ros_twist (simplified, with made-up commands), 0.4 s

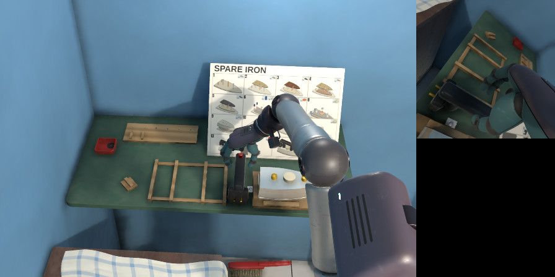R 532 -140 954, 0 0 -100, 73 69 0, 44, tips 15 17 124, 24 76 125, 6 76 125, -10 40 66, -21 39 60. Base. Camera -202 623 2014, 56 -48 -67, -66 -75 0

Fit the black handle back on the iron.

twist: {linear: {x: 0.000, y: -0.003, z: -0.059}, angular: {x: -0.02, y: 0.00, z: 0.03}}
gripper: {position: 0.045}
thumb: {thumb_x: 0.000, thumb_y: 0.000, thumb_z: 0.000}
index: {index_x: 0.000, index_y: 0.000, index_z: 0.000}
middle: {middle_x: 0.000, middle_y: 0.000, middle_z: 0.000}
ring: {ring_x: 0.000, ring_y: 0.000, ring_z: 0.000}
little: {little_x: 0.000, little_y: 0.000, little_z: 0.000}
cmd_vel: {linear: {x: 0.000, y: 0.000}, angular: {z: 0.000}}
